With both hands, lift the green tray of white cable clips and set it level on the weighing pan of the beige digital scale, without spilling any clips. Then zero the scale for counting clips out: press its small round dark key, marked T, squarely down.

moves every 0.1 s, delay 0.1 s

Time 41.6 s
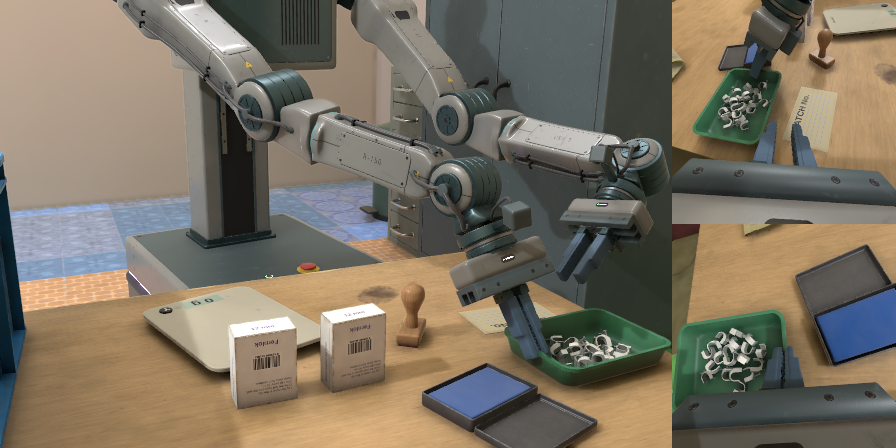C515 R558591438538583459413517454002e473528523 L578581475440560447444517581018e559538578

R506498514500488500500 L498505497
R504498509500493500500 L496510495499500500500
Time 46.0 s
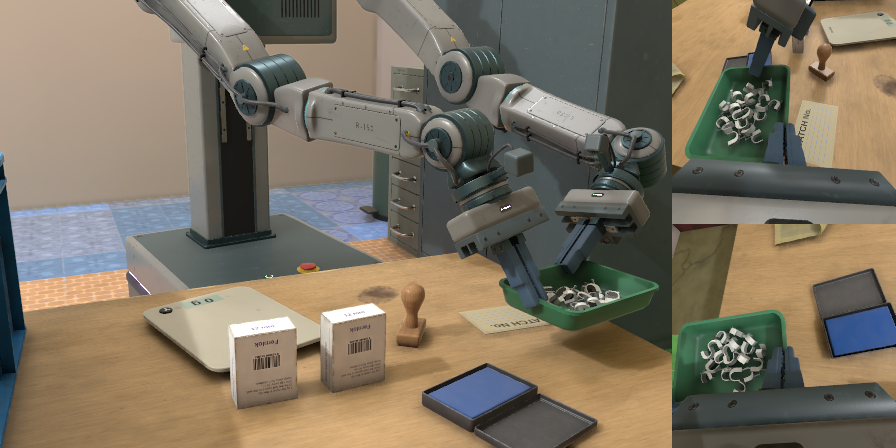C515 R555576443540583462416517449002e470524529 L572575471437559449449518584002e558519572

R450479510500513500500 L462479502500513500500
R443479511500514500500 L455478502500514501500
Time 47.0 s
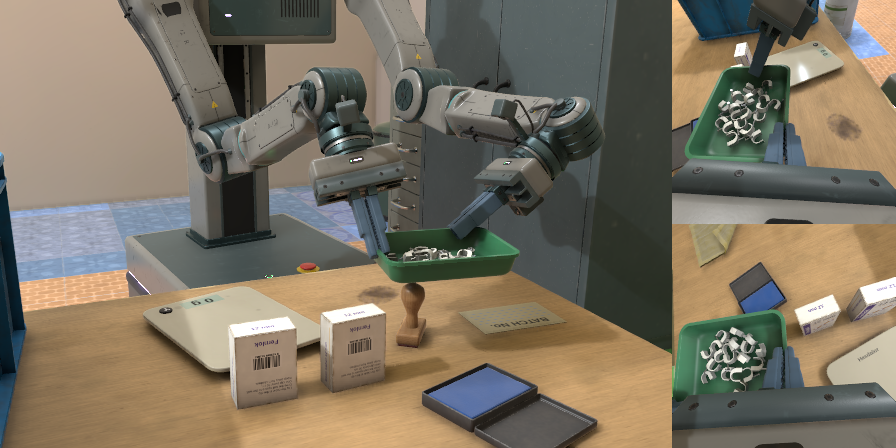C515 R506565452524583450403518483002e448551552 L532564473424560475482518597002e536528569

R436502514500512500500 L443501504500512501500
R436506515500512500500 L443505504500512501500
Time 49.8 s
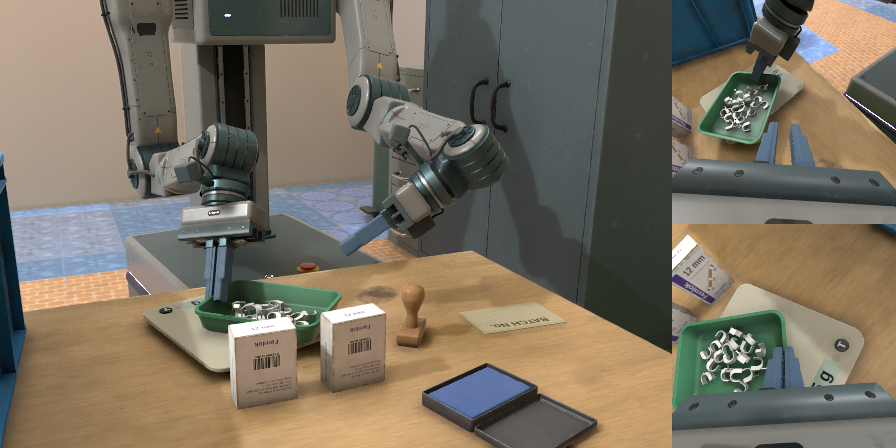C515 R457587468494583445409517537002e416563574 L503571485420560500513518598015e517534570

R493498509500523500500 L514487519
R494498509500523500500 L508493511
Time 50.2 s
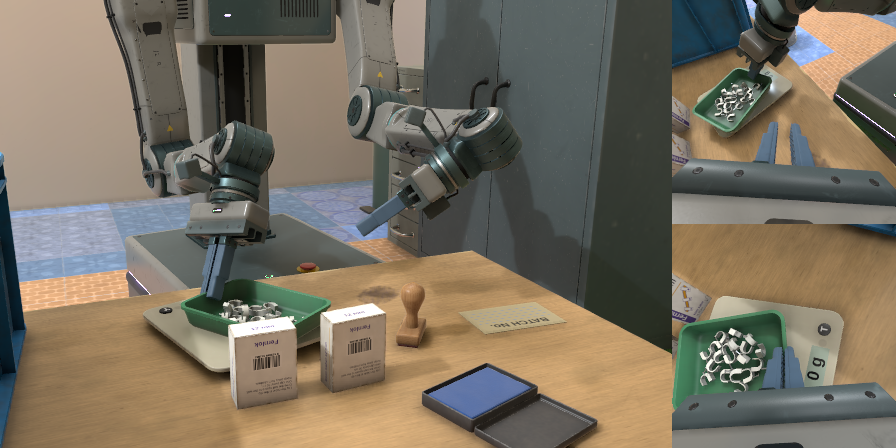C515 R455587471479583448421517559002e422562576 L507568490420559500513518598015e518537574

R497499507500522500500
R498499506500518500500
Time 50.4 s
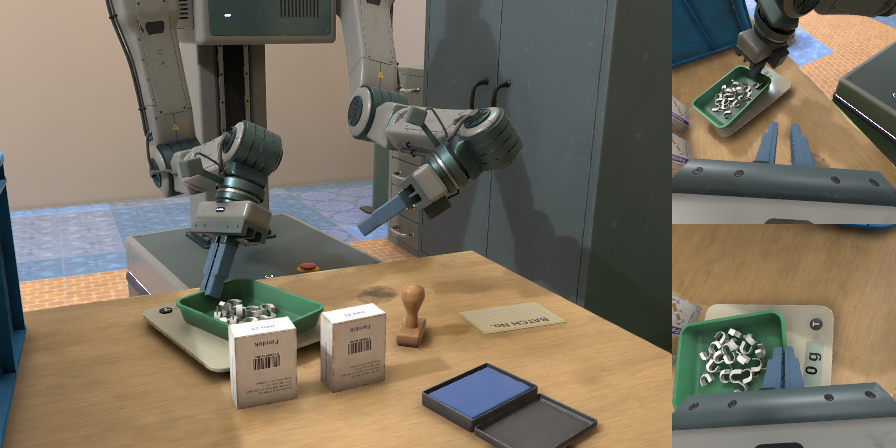C515 R454587472473583452430517569002e425562575 L507568490419559501513517598015e518537574

R499499504500514500513
hold
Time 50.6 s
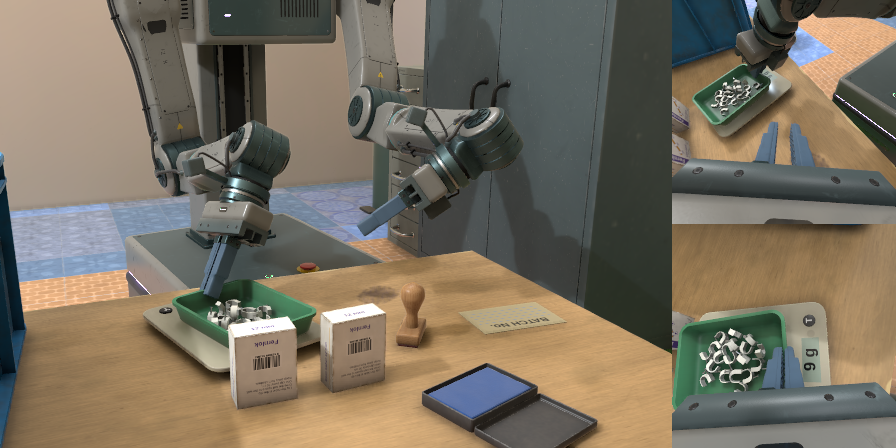C515 R454587473468583455437517575002e427561575 L507568490419559501514517598015e518537574

hold
hold
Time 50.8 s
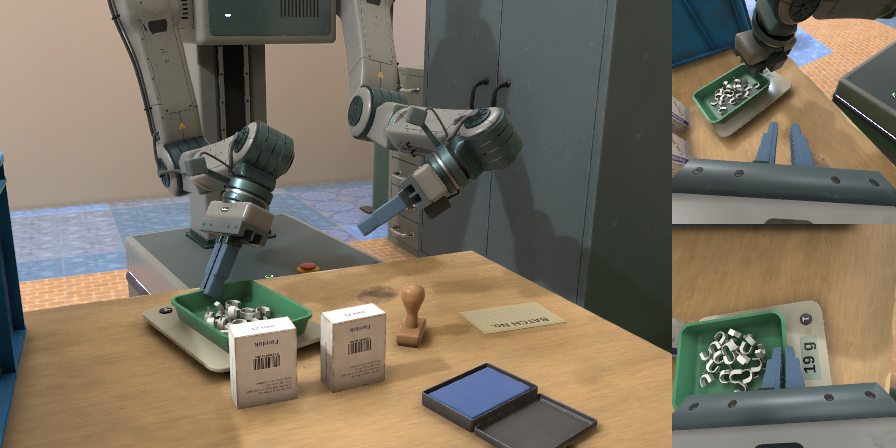C515 R454587473467583456439517577015e428561574 L507568490419559501514517598015e518537574

hold
hold
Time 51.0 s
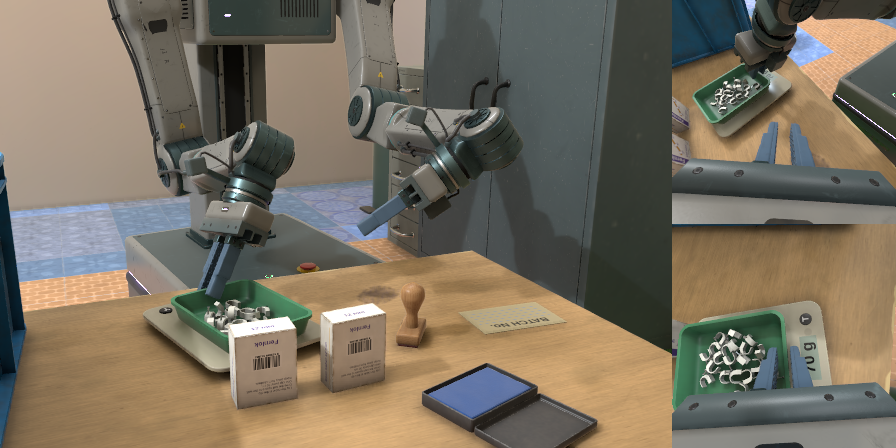C515 R454587473467583456439517577015e428561574 L507568490419559501514517598015e518537574

hold
R500499501
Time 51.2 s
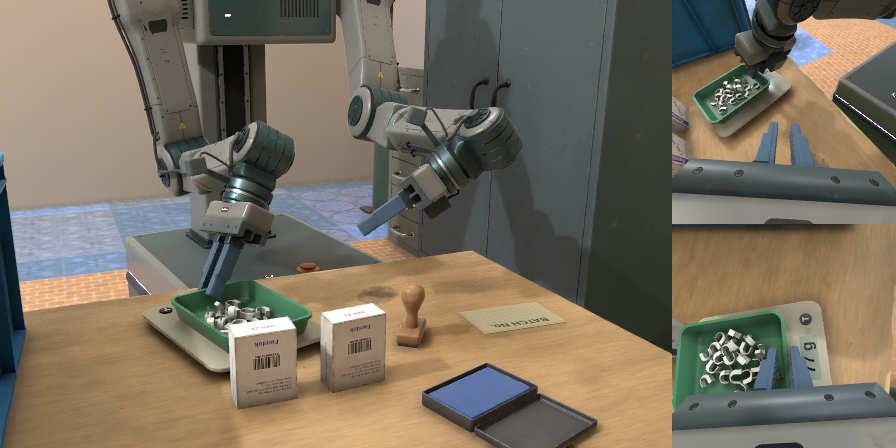C515 R454587473467583456439517577015e428561574 L507568490419559501514517598015e518537574

R501499501
hold
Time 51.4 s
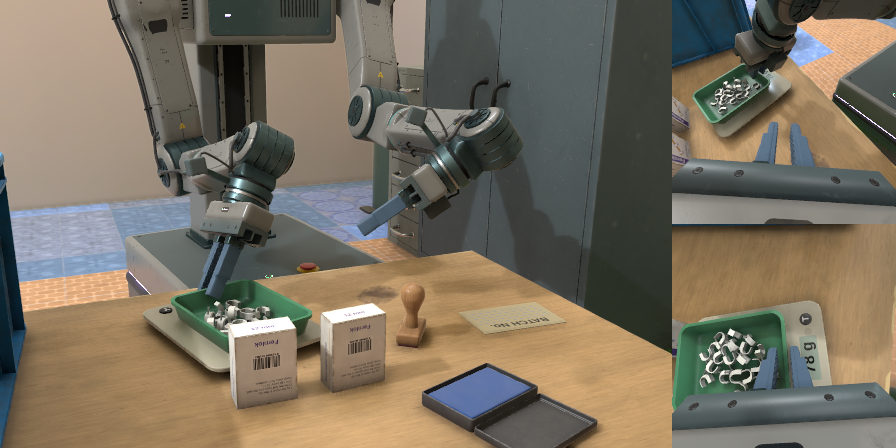C515 R454587473467583456439517577015e428561574 L507568490419559501514517598015e518537574

hold
hold
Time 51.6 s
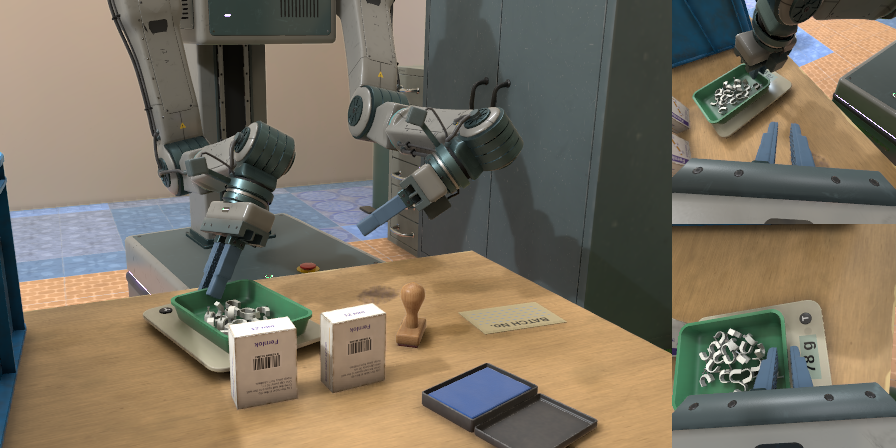C515 R454587473467583456439517577015e428561574 L507568490419559501514517598015e518537574

R501495502
R501490503
R502484506502500498500
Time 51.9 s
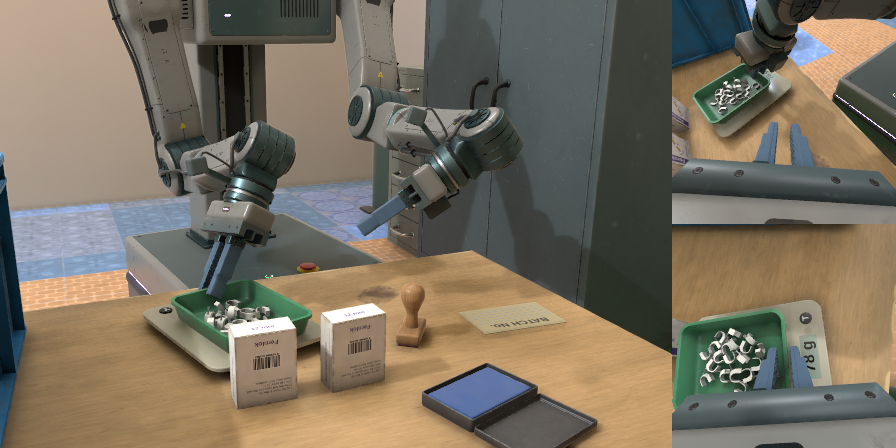C515 R454586474467583456439517577015e429561574 L507568490419559501514517598015e518537574

R500480507505500496485
R495482505510499493500
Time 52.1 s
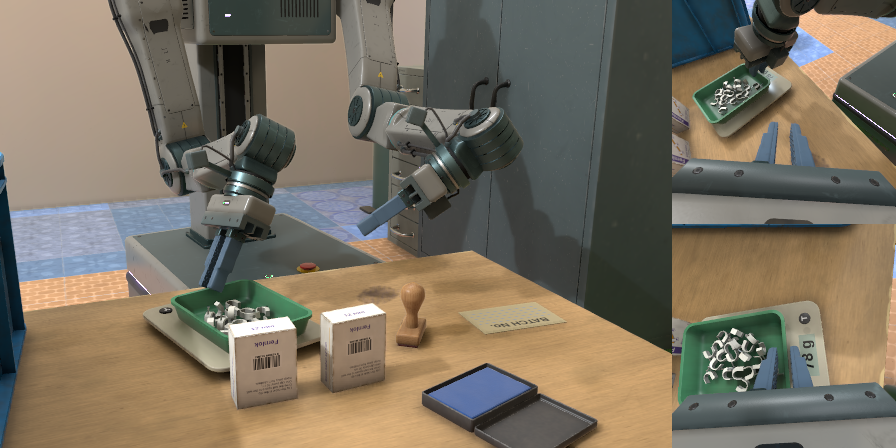C515 R455583475468585457439517578015e429561574 L507568490419559501514517598015e518537574

R488485501514499490500
R480490497517498488500
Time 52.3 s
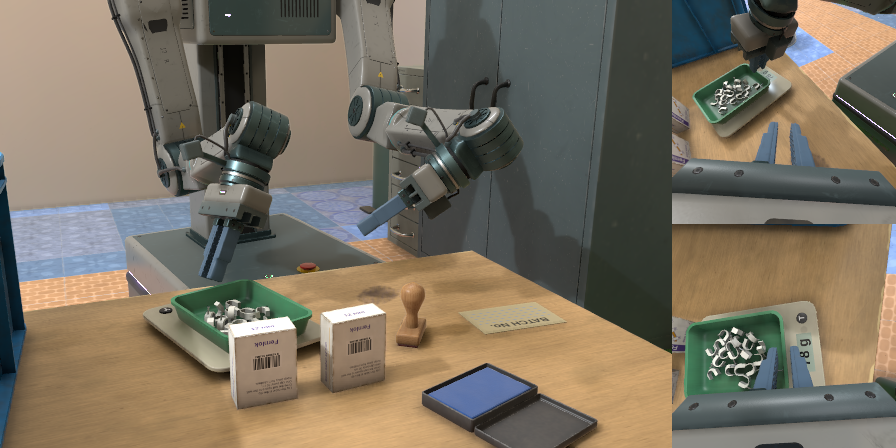C515 R453581475473589463439514578001e426561570 L507568490419559501514518598015e518537574

R474493494518498487500
R470497493518498487500
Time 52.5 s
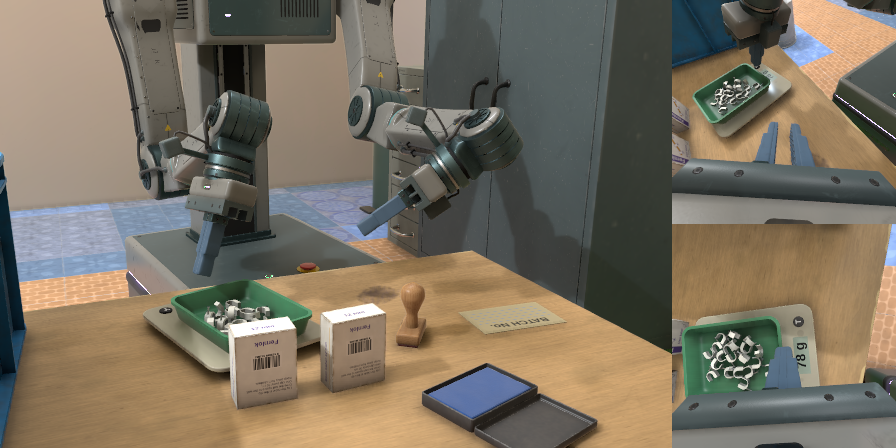C515 R449580475480594472440511579000e417561562 L507568490419559501514517598015e518537574

R470500493519498487500
R474504495519498487500
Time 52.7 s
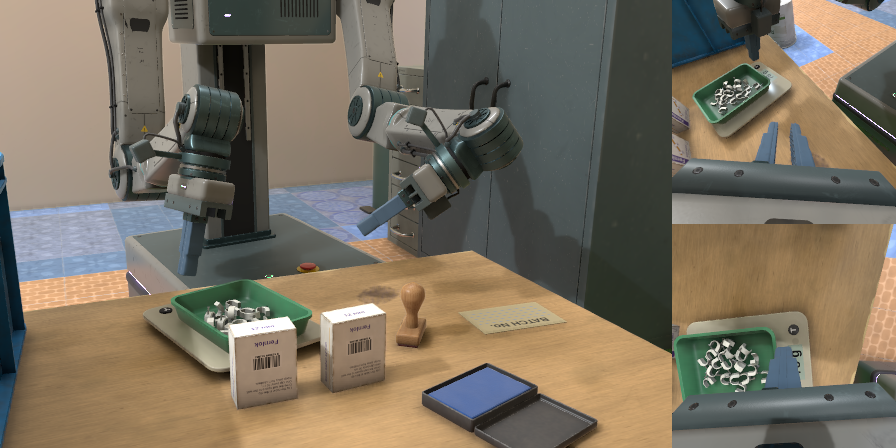C515 R444580473487597482439507579000e406560553 L507568490419559501514517598015e518537574

R480508497518498488500
R488516499514499491500
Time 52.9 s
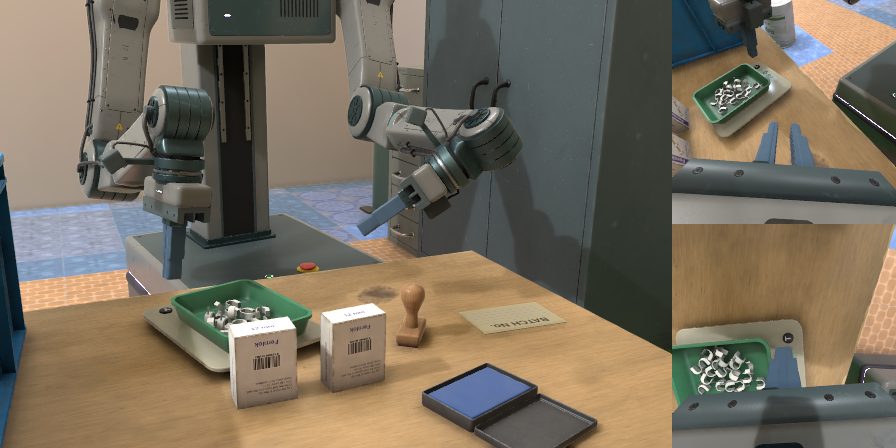C515 R440581472495600492439503579000e396557547 L507568490419559501514517598015e518537574

R495521500509499494500
R499522501
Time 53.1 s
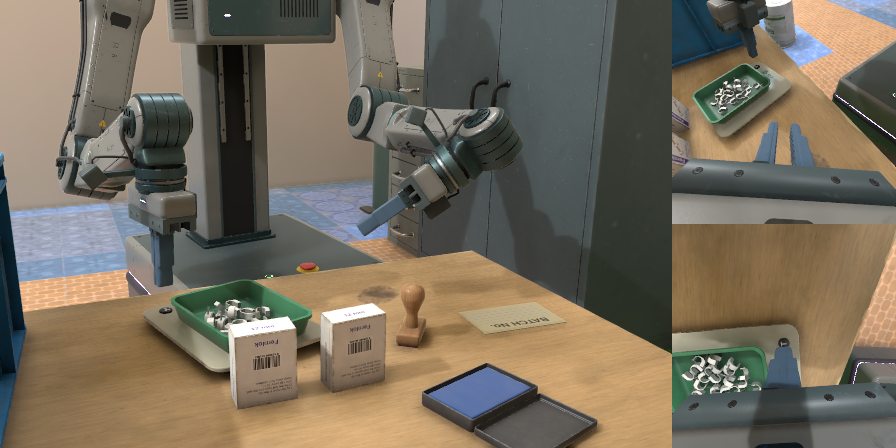C515 R439585472499600499438500579000e392556545 L507568490420559501514517598015e518537574

R500518501
hold
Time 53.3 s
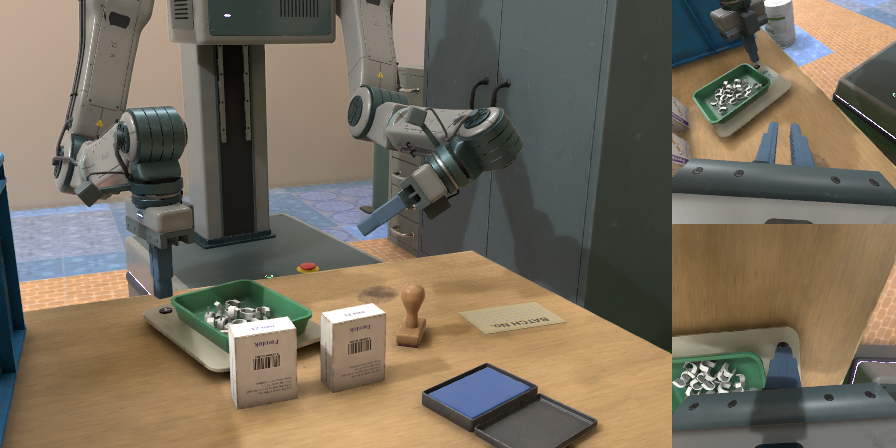C515 R439588472500600500438500579000e392556545 L507568490419559501514517598015e518537574

R500504501
hold
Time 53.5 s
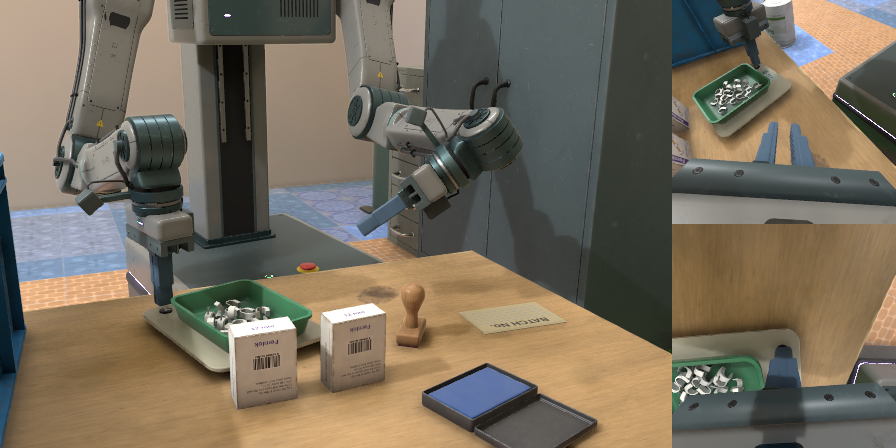C515 R439589472500600500438500579000e392556546 L507568490419559501514517598015e518537574

hold
hold
R500502500
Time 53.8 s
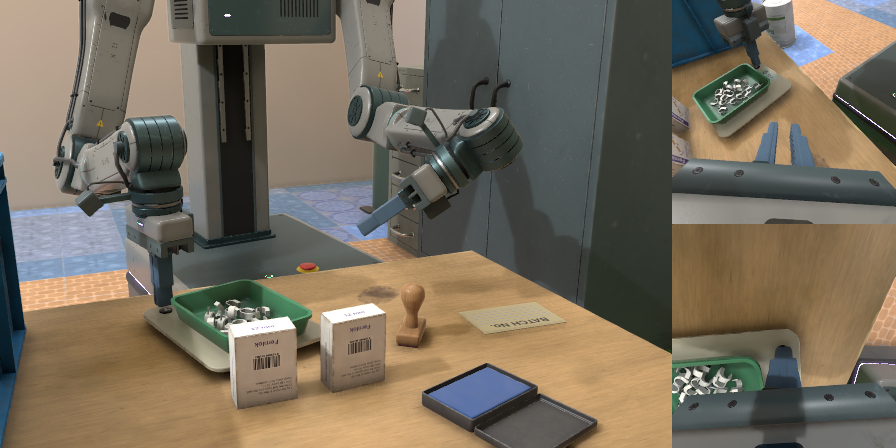C515 R439590472500600500438500579000e392556546 L507568490419559501514517598015e518537574

R500504500
R500507501
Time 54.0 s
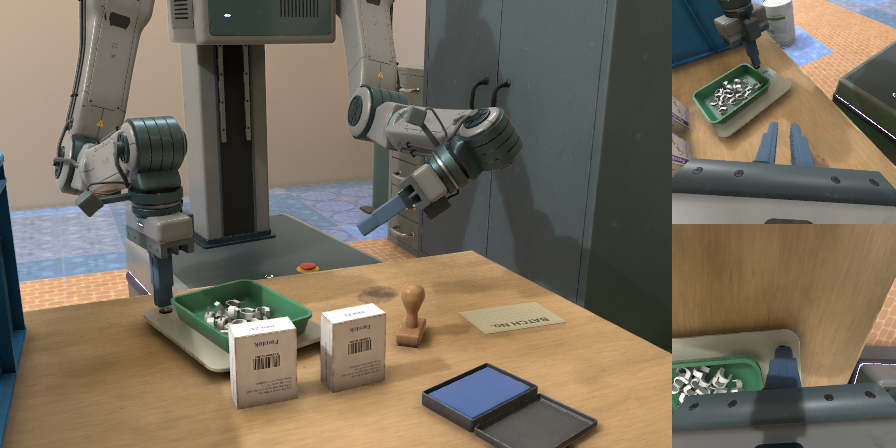C515 R439590472500600500438500579000e392556546 L507568490419559501514517598015e518537574

R501507501
R501506501
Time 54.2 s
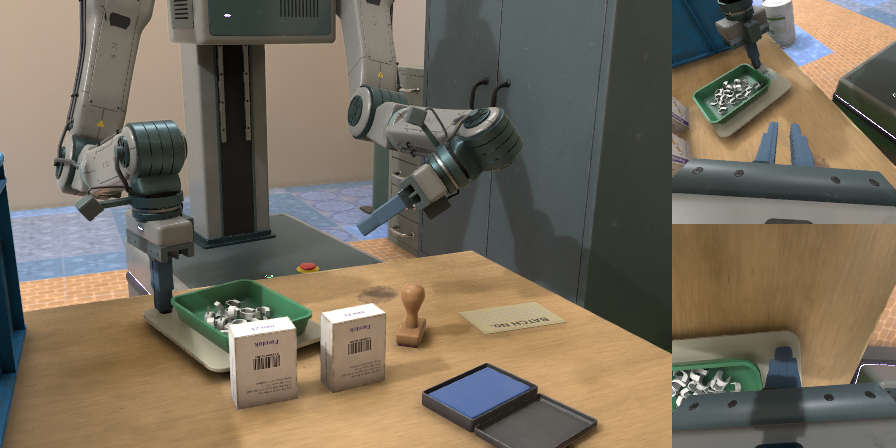C515 R439592472500600500438500579000e392557547 L507568490419559501514517598015e518537574

R501506500
hold
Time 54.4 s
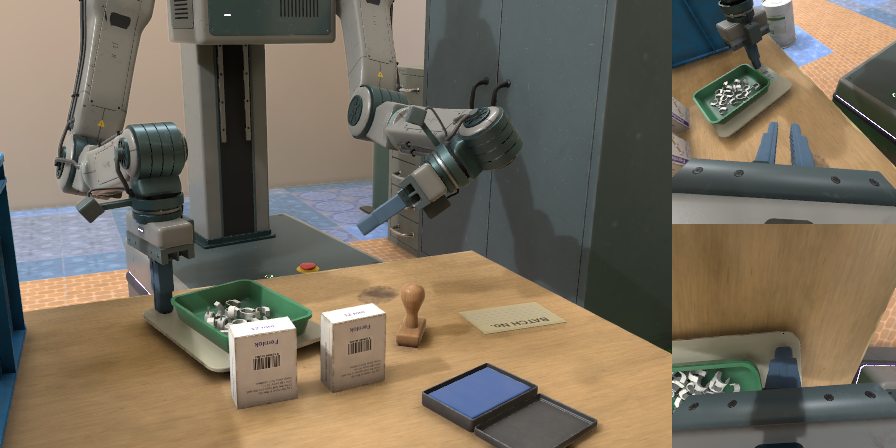C515 R439592472500600500438500579000e392557547 L507568490419559501514518597015e518537574

hold
R500501500
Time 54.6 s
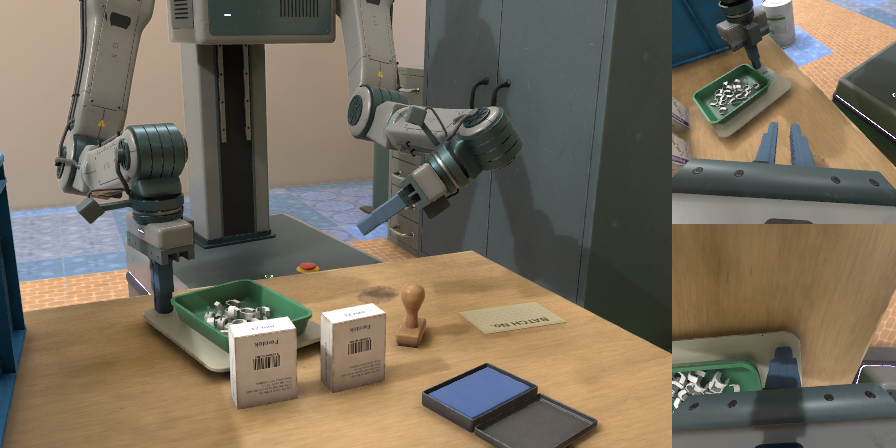C515 R439592472500600500438500579000e392557547 L507568490419559501514518597015e518537573

R500496500
R500488500
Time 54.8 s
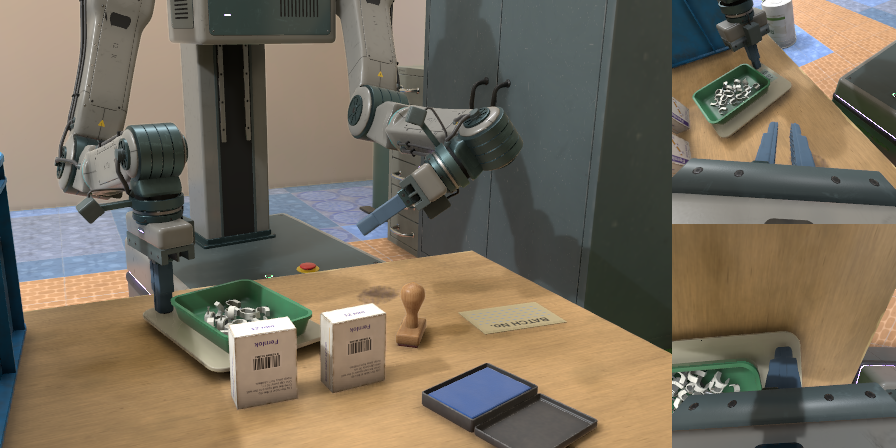C515 R439592472500600500438500579000e392557546 L507568490419559501514518598015e518537573

R500480500499500499500
R500469501497500499500
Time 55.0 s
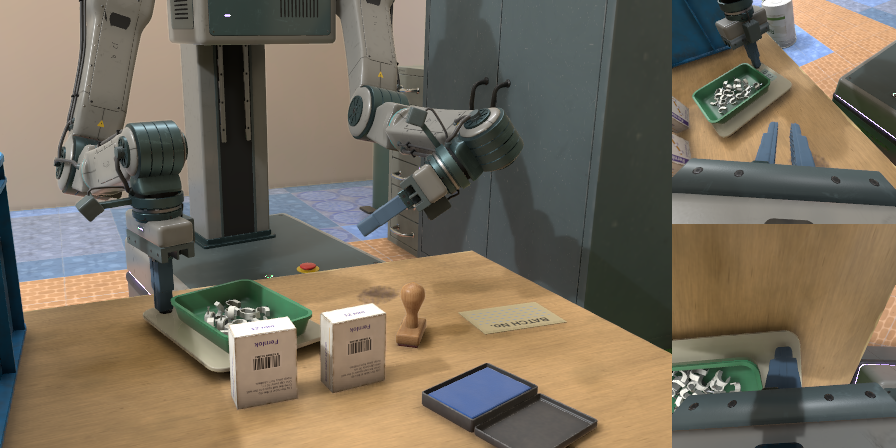C515 R439590472500600500438500579000e392556546 L507568490419559501514517598015e518537574

R499463502494500498540
R498461504493500498540
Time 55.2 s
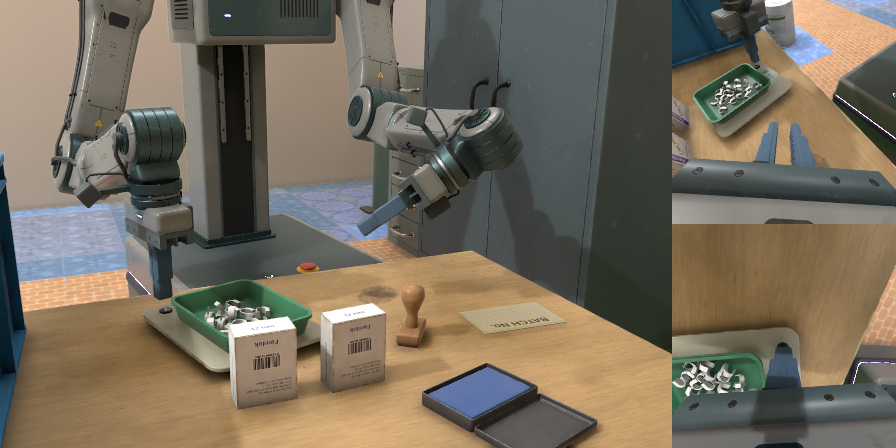C515 R439584472501600497438503579000e390556545 L507568490419559501514517598015e518537573

R496463506492500498540
R496470506493500498540
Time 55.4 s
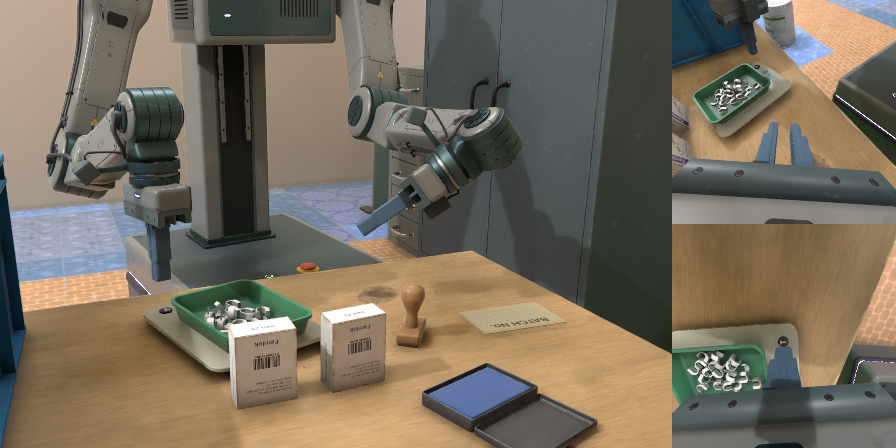C515 R438578473502600493438507578017e388555545 L507568490419559501514517598015e518537574

R496479506495500498533
R497488504
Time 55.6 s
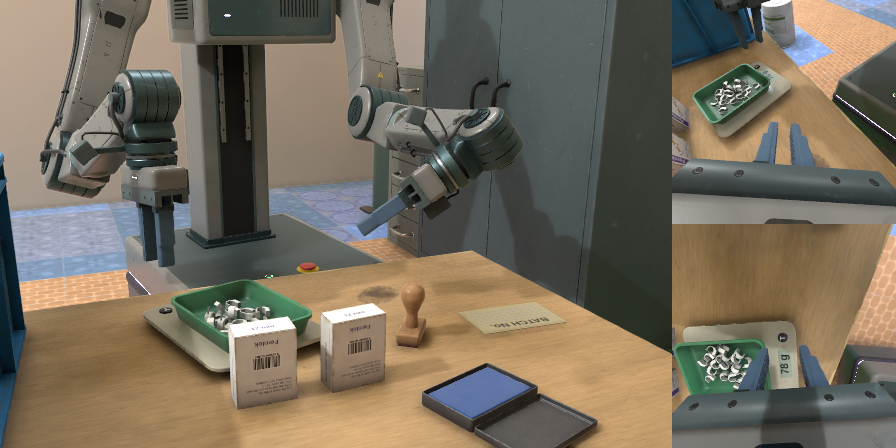C515 R438574474503599489438510578050e385555545 L507568490419559501514517598015e518537574

hold
hold
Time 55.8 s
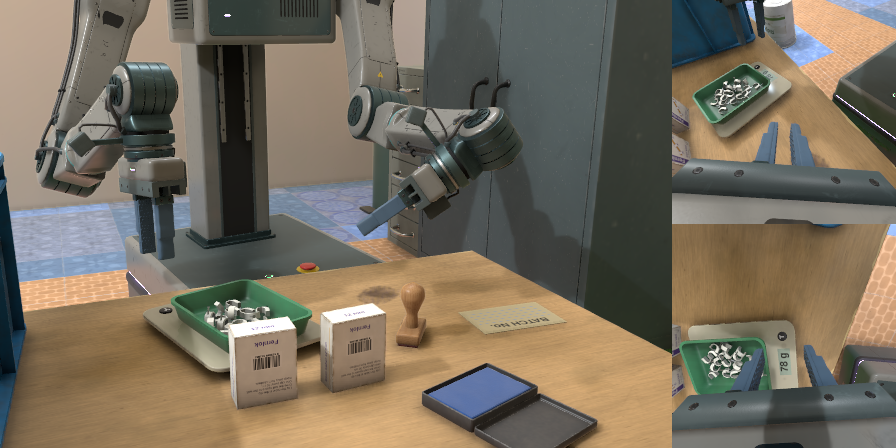C515 R437572474504599489438511578050e384555545 L507568490419559501514517598015e518537574

hold
hold
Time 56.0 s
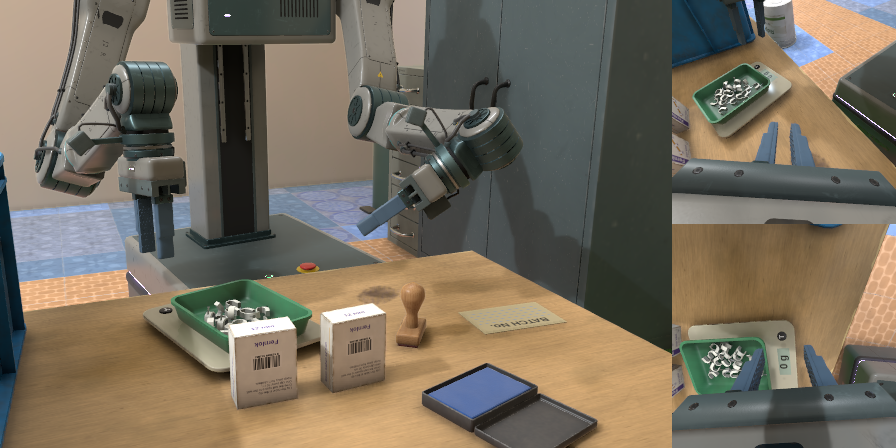C515 R437572474504599489438511578050e384555545 L507568490419559501514517598015e518537574

hold
hold
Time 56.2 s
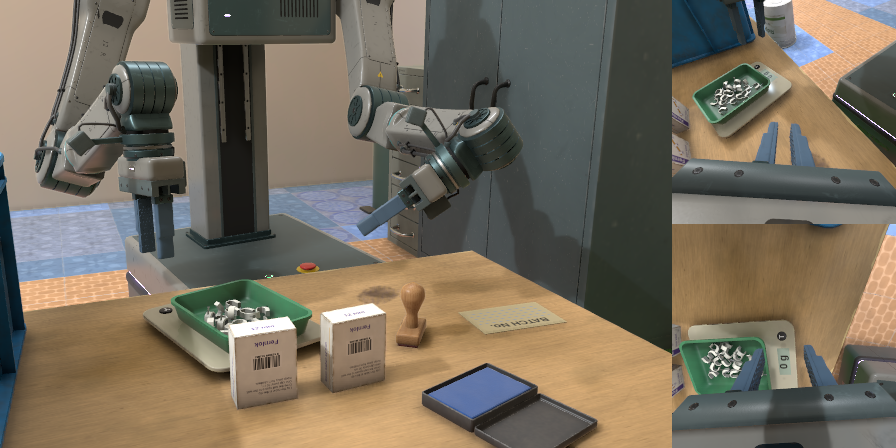C515 R437572474504599489438511578050e384555545 L507568490419559501514517598015e518537574

hold
hold
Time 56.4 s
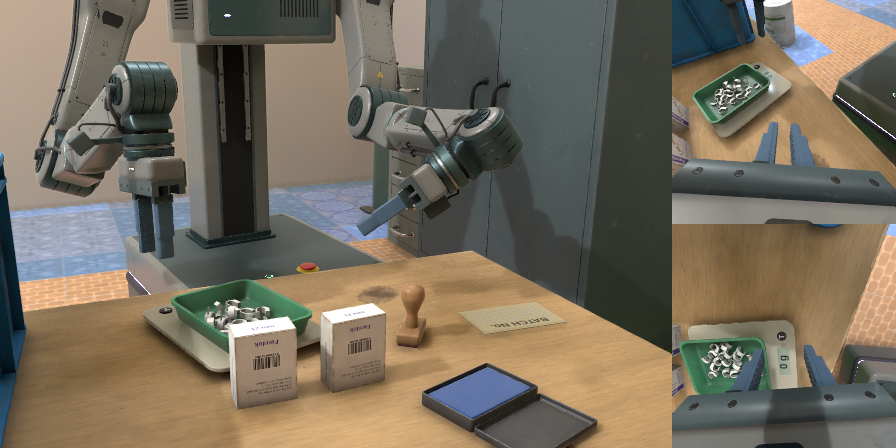C515 R437572474504599489438511578050e384555545 L507568490419559501514517598015e518537574

hold
hold
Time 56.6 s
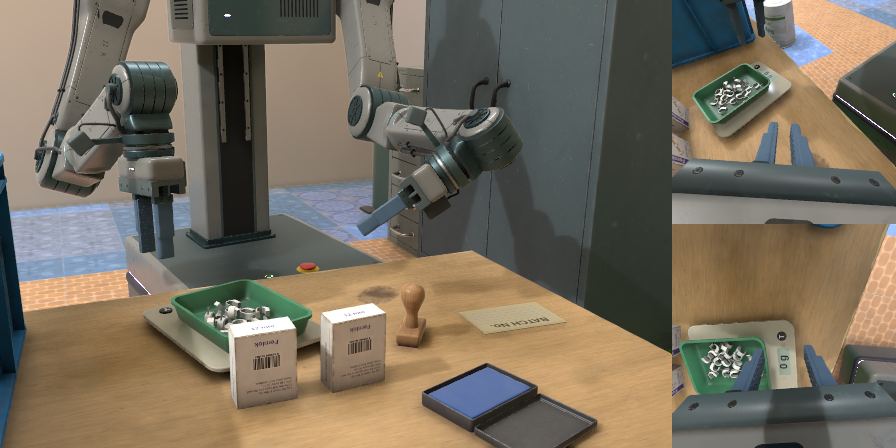C515 R437572474504599489438511578050e384555545 L507568490419559501514517598015e518537574

done
